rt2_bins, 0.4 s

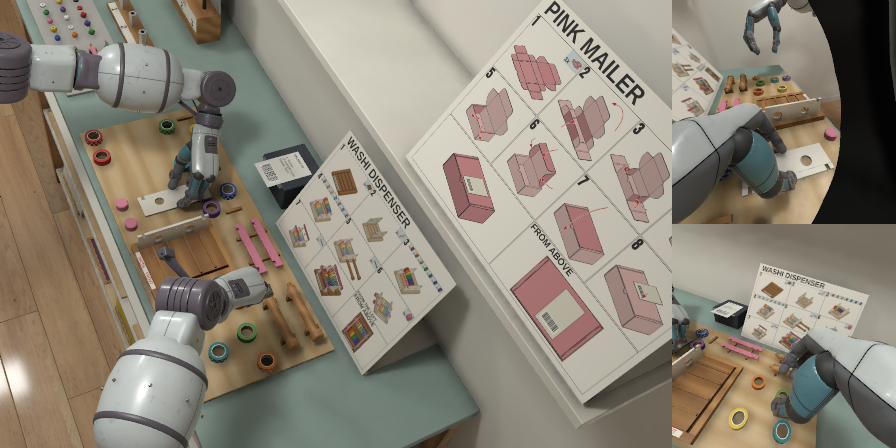R 734 -171 155, 0 32 -95, 100 2 1, 44, tips 21 26 153, 30 90 155, 6 90 154. L 768 203 30, -49 0 -87, -1 100 1, 20, tips 23 -30 152, 23 -86 154, 8 -54 90. Base. Camera 403 -839 1388, 39 48 -79, 88 -45 16

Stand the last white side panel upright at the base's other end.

0 128 128 128 128 128 128 160 128 128 128 128 128 128 128 128 128 128 128 134 128 128 128 247 129 124 128 129 132 127 128 127 126 128 128 128
